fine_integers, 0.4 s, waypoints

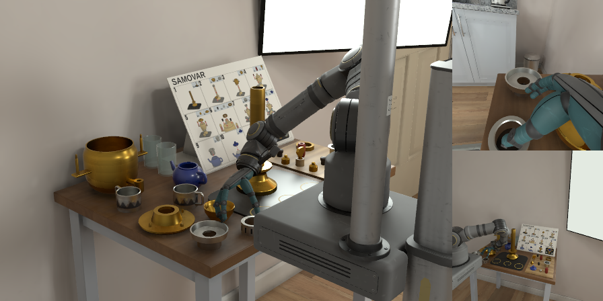R 359 16 48, -55 28 -79, 46 89 0, 74, tips 13 -4 105, 20 83 106, 5 83 105. Base. Camera -586 1065 730, 64 -68 -35, -73 -68 -1
35908,1572,4771,-5900,-24165,-2013,7386,1267,-369,10463,1987,8289,10560,522,8265,10541,0,0,0

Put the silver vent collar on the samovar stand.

34866,140,5443,-11179,-21753,-4328,7349,1282,-369,10483,1981,8217,10555,524,8254,10533,2,3,-1
